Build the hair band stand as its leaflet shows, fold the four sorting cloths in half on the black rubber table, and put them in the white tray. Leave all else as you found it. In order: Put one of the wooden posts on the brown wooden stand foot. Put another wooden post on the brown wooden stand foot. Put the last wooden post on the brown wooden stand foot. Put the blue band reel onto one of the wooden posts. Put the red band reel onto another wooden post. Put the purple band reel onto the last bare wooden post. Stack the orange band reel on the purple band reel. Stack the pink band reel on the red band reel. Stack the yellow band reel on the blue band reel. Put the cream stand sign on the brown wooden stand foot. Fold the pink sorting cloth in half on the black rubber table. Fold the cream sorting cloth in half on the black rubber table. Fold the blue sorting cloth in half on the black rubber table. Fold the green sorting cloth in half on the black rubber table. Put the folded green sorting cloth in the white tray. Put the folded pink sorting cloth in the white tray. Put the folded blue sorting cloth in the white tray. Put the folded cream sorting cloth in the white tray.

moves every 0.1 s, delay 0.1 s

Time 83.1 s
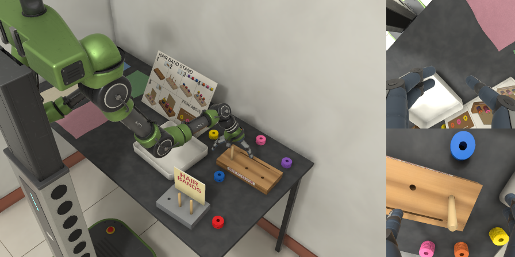C543 R544840563500600500405500533126t500413638i512589637m488589637e465769511 L408808607500600500499500600050t500534645i512467646m488467646e336776549

Rt500501500i500498501m500498501
Rt500501501m500498501
Rt500502502i500497502m500496503
Rt500504503i500495503m500495503
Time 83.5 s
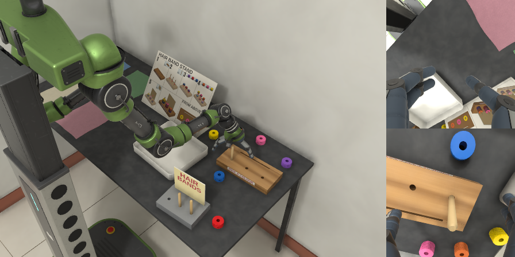C543 R545840563500600500405500533126t500412638i512587638m488587638e465769511 L408808607500600500499500600050t500534645i512467646m488467646e336776549

R499498499t500506504i500493505m500493505
Rt500507504i500491506
R499497499t500508505i500494504m500493504
Rt500511504i500489504m500489504
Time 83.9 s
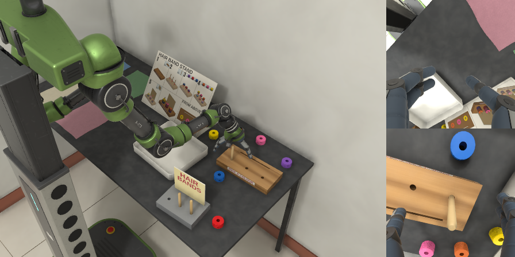C543 R545840563500600500405500533126t500418642i512580644m488581643e465769511 L408808607500600500499500600050t500534645i512467646m488467646e336776549

R500497500t500504502i500497501m500495502
R500497500m500500501
R500497500t500506501i500494501m500494501
R499497499t500514501i500486501m500486501
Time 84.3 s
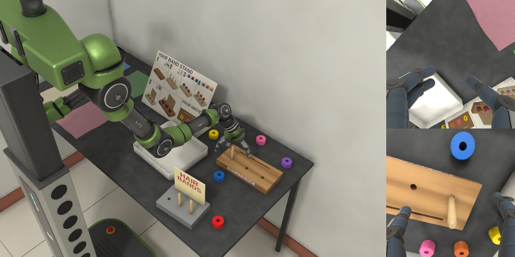C543 R545839563500600500405500533126t500424645i512575646m488576646e465769511 L408808607500600500499500600050t500534645i512467646m488467646e336776549

R499497499i500486501m500489501
R499497499t500511500i500488500m500489500
R499497500t500511500i500489500m500489500
R499497500t500511500i500489500m500489500
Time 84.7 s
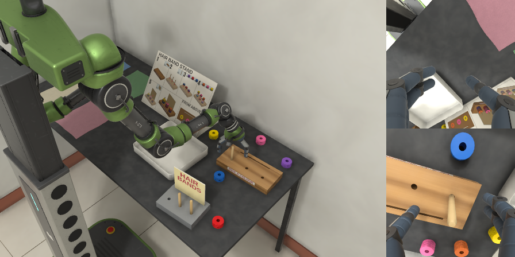C543 R545839563500600500405500533103t500440646i512558647m488561647e465769511 L408808607500600500499500600050t500534645i512467646m488467646e336776549

R499497500t500511500i500488500m500489500
R499497499t500511500i500488500m500489500
R499497499t500511500i500488500m500489500
R499497499t500511500i500488500m500489500
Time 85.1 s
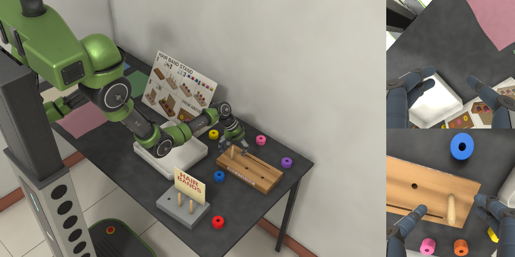C543 R545838563500600500405500533075t500453646i512545647m488547647e465769511 L408808607500600500499500600050t500534645i512467646m488467646e336776549

R500497499t500511500i500494500m500488500
R500497499t500512500i500489500m500488500
R500497499t500512500i500493500m500488500
R499497500t500512500i500488500m500488500
